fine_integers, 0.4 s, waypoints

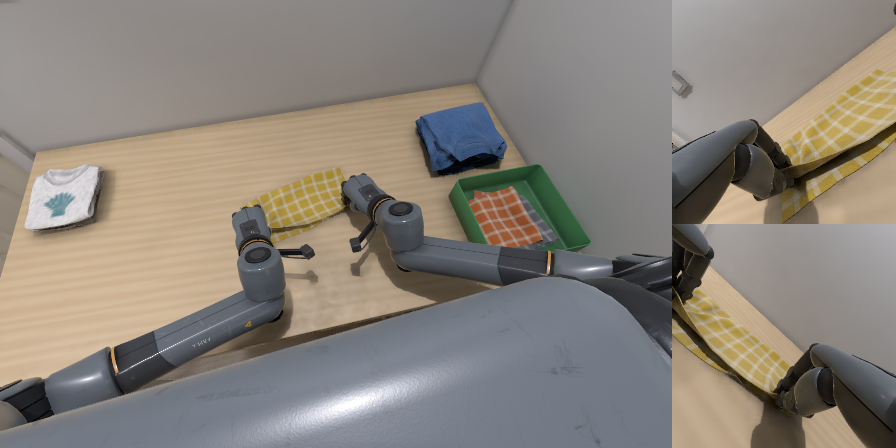R 485 -152 18, 34 7 -94, 92 20 34, 0, tips 15 44 123, 24 51 125, 6 51 126, -13 47 121. L 468 71 21, 33 6 -94, -93 -14 -34, 0, tips 14 -39 124, 24 -50 125, 6 -50 125, -13 -47 121. Base. Camera 111 -17 667, 44 -12 -89, -26 -96 0
48452,-15224,1847,18107,22541,3915,0,1455,4415,12338,2378,5072,12502,560,5113,12620,-1260,4735,12077,46817,7082,2144,-21690,18597,-3065,0,1445,-3877,12356,2370,-4971,12466,560,-4962,12516,-1258,-4729,12117,0,0,0

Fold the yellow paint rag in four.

48461,-15226,2135,18099,22555,3885,13,2080,7195,11012,2195,3361,11755,560,3969,11991,-1268,4728,12078,46876,7079,2464,-21700,18611,-3020,0,2023,-6742,11042,2232,-3265,11665,560,-3953,11981,-1312,-4719,12119,0,2,9
